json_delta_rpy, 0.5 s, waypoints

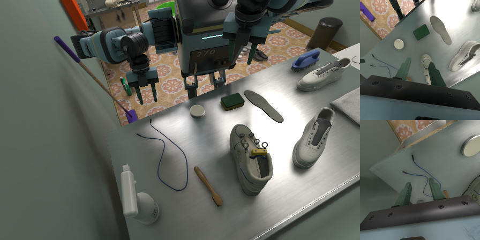R 376 -359 1052, 31 -2 -95, -4 100 -3, 45. L 442 -38 1222, -10 7 -99, 57 82 0, 46. Base. Camera 886 -278 1560, -60 4 -80, 17 98 -8

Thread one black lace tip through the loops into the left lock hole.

{"right": {"position": {"x": -30.2, "y": -23.0, "z": -96.7}, "rotation": {"roll": 1.0, "pitch": 16.1, "yaw": -6.5}}, "left": {"position": {"x": 17.4, "y": 8.7, "z": -53.4}, "rotation": {"roll": 5.5, "pitch": 8.4, "yaw": -48.3}, "grip": 0.20}, "base": {"forward": -0.1, "left": -0.3, "turn_left": 0.0}}
